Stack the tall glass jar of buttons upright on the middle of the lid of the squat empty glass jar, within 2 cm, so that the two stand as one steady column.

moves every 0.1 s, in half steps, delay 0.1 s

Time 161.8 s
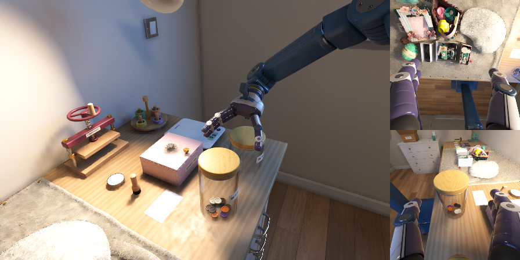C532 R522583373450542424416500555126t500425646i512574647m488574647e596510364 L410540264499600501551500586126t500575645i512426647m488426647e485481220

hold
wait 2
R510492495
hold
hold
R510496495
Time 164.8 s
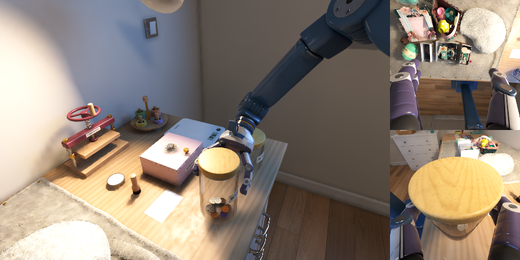C532 R512600353451545426416499555113t500434646i512564647m488564647e585510363 L409540264499600501551500586126t500575645i512426647m488426647e485481220

Rt500503499i500496499m500496499
Rt500503499i500497499m500497499
Rt500503500i500496500m500496500
Rt500504500i500495500m500495500
Rt500504500i500495500m500494500
Rt500504500i500499500m500499500
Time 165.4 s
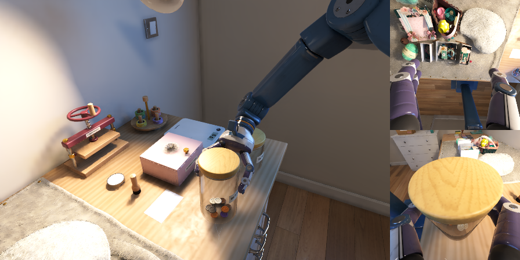C532 R512600353451545426416499555100t500440645i512557646m488557646e585510363 L409540264499600501551500586126t500575645i512426647m488426647e485481220

Rt500503500i500501500m500501500
Rt500503500
Rt500504500
Rt500504500
Rt500505501i500494501m500494501
Rt500518501i500484501m500484501
Rt500530498i500475500m500475500
Rt500533497i500474500m500474500
Rt500534496i500474499m500474499
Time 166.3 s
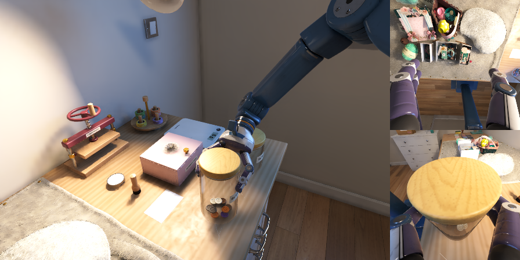C532 R512600353451545425416499555091t500446646i512554647m488554647e585510363 L409540264499600501551500586126t500575645i512426647m488426647e485481220

R507492498
R507484498
R509474499
R512454502
R513428504
R518410508498502499500
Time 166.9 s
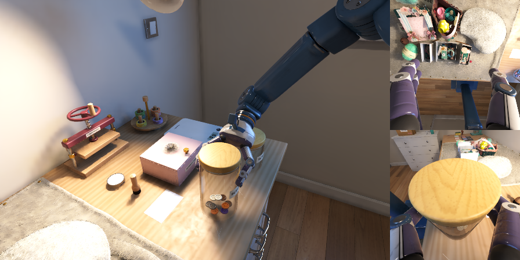C532 R513593353451545426416499555091t500446646i512554647m488554647e589507363 L409541264499600501551500586126t500575645i512426647m488426647e485481220

R526402517499504497500
R534400530499506497500
R542404544500506500500
R553420556498508499500
R563436565498512499500
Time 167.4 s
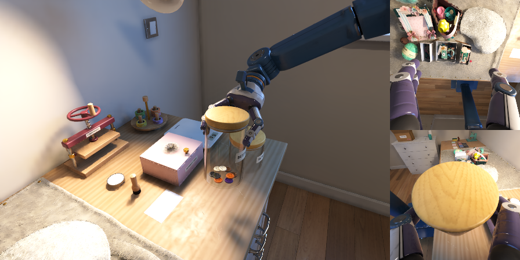C532 R518569362448546428419499558091t500446646i512554647m488554647e611506360 L410541264499600501551500586126t500575645i512426647m488426647e485481220

R566450574498514499500
R569466578498512499500
R571478578500512500500
R567486573500514500500
R562494569500514500500
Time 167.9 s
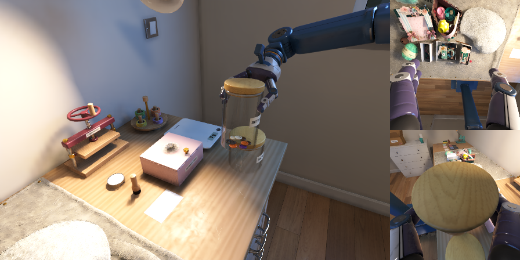C532 R531561385439545434427500568091t500446646i512554647m488554647e621515360 L409541264499600501551500586126t500575645i512426647m488426647e485481220

R556500559500512500500
R544504544502508501500
R532504525502506501500
R522502509
hold
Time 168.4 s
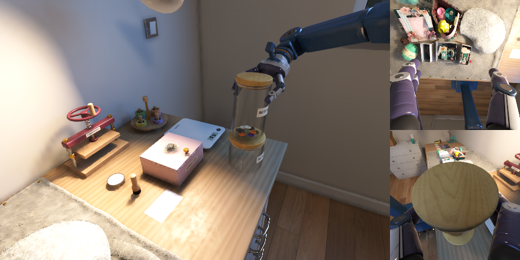C532 R541564400434545440433500574091t500446646i512554647m488554647e616515362 L409540264499600501551500586126t500575645i512426647m488426647e485481220

R512492489
hold
hold
hold
hold
hold
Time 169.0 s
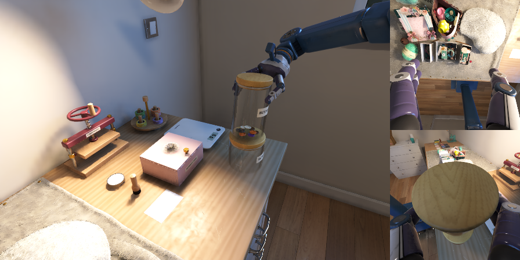C532 R541565400434545440433500574091t500446646i512554647m488554647e615515362 L409540264499600501551500586126t500575645i512426647m488426647e485481220

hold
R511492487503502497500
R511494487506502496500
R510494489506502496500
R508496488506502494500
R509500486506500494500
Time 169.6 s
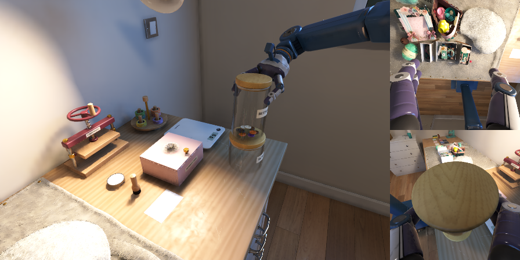C532 R540565400435549442433499574091t500446646i512554647m488554647e616515362 L409540264499600501551500586126t500575645i512426647m488426647e485481220

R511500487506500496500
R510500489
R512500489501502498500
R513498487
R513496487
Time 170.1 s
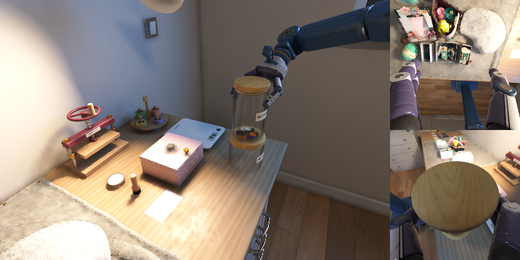C532 R540568400437553444433499574091t500446646i512554647m488555647e616514362 L409540264499600501551500586126t500575645i512426647m488426647e485481220

R514496490
hold
R514496490
hold
R514498490t500526498i500480500m500480500
R514496490t500509501i500493501m500493501
Rt500499500i500501500m500501500
R512494489t500497500i500503500m500503500
Rt500495500i500505500m500505500
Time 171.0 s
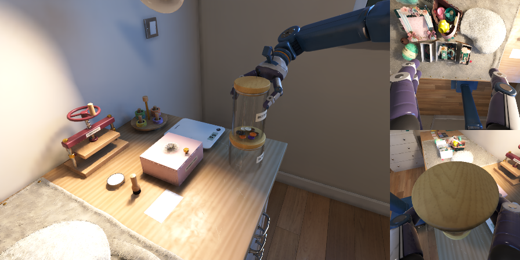C532 R540568400436553444433498574094t500445646i512556647m488556647e616514362 L409540263499600501551500586126t500575645i512426647m488426647e485481220

R512492489t500481499i500517500m500517500
R514490490t500480499i500512501m500512501
R522490497t500487499i500511499m500511499
R534492507t500497500
R549492518500504500500
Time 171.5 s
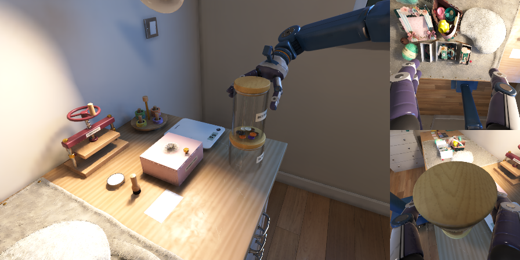C532 R541567401436553444433499574126t500424645i512571647m488572647e616514362 L409540264499600501551500586126t500575645i512426647m488426647e485481220

R557492525500506500500m500501500
R564492530501508498500
R565490528501508498500
R561490518500510500500
R555492512500510500500
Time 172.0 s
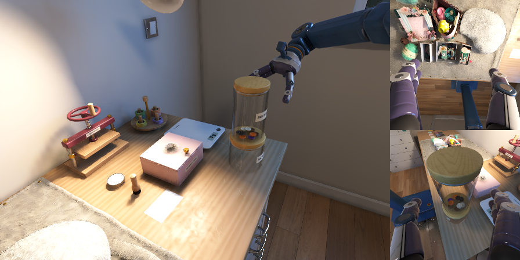C532 R554567411434553447437499578126t500425645i512574646m488574647e614517363 L409540264499600501551500586126t500575645i512426647m488426647e485481220

R545492504500508500500
R531492495500506500500
R516492489
hold
R506494483
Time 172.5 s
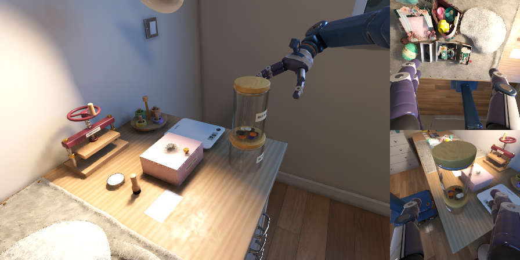C532 R563566416430553451442499582126t500425645i512574646m488574647e615520363 L409540264499600501551500586126t500575645i512426647m488426647e485481220

hold
hold
hold
hold
hold
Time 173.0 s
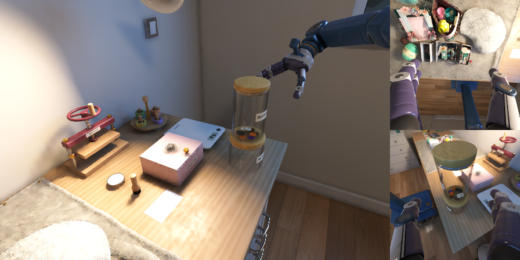C532 R563566416430553451442499582126t500425645i512574646m488574647e615520363 L409540264499600501551500586126t500575645i512426647m488426647e485481220

hold
hold
hold
hold
hold
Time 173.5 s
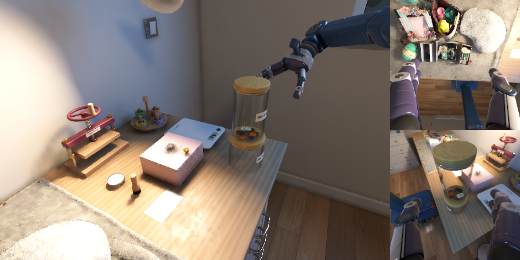C532 R563566416430553451442499582126t500425645i512574646m488574647e615520363 L409540264499600501551500586126t500575645i512426647m488426647e485481220

done
